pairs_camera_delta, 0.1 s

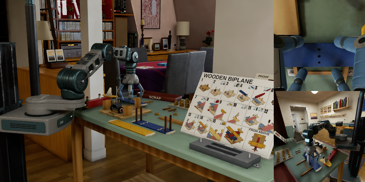R -38 46 1980, 0 98 20, 6 -20 98, 87, tips 0 -54 157, 52 0 157, 0 52 157, -52 0 157. Base. Camera 470, 0 -98 -20

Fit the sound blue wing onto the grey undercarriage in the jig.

position x=+0 y=+4 z=+1 grip=+1 thumb thumb_x=+0 thumb_y=+1 thumb_z=+0 index index_x=+0 index_y=+0 index_z=+1 middle middle_x=+0 middle_y=+1 middle_z=+0 ring ring_x=-1 ring_y=+0 ring_z=+0 | base forward=+0 left=+0 turn_left=+0.0
